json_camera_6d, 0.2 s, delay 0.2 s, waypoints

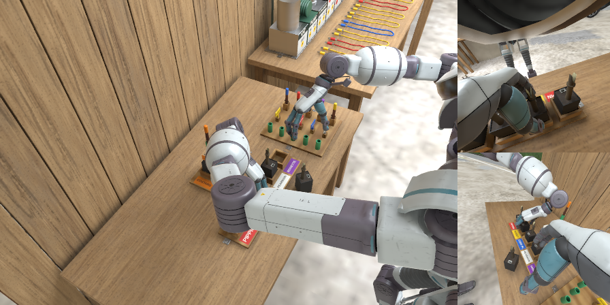R 304 -83 1422, 16 87 47, -96 25 -12, 107, tips 21 -6 153, 30 121 154, 6 122 154. L 68 160 1411, -11 85 51, -85 -35 39, 69, tips 21 -13 153, 30 -103 155, 6 -102 155. Base. Camera 1242, -7 -67 -74
{"right": {"position": [0.304, -0.083, 1.422], "rotation": [0.217, 0.432, -0.875, -0.962, 0.245, -0.118], "gripper": 0.107, "thumb": [0.021, -0.006, 0.153], "index": [0.030, 0.121, 0.154], "middle": [0.006, 0.122, 0.154]}, "left": {"position": [0.068, 0.160, 1.411], "rotation": [-0.511, 0.389, -0.767, -0.852, -0.346, 0.393], "gripper": 0.069, "thumb": [0.021, -0.013, 0.153], "index": [0.030, -0.103, 0.155], "middle": [0.006, -0.102, 0.155]}, "base": [0.000, 0.000, 0.000]}

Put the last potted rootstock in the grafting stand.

{"right": {"position": [0.273, -0.017, 1.412], "rotation": [0.219, 0.432, -0.875, -0.963, 0.241, -0.122], "gripper": 0.108, "thumb": [0.021, -0.007, 0.153], "index": [0.030, 0.122, 0.154], "middle": [0.006, 0.122, 0.155]}, "left": {"position": [0.072, 0.086, 1.363], "rotation": [-0.508, 0.392, -0.767, -0.854, -0.344, 0.390], "gripper": 0.069, "thumb": [0.021, -0.014, 0.153], "index": [0.030, -0.102, 0.155], "middle": [0.006, -0.103, 0.154]}, "base": [0.000, 0.000, 0.000]}
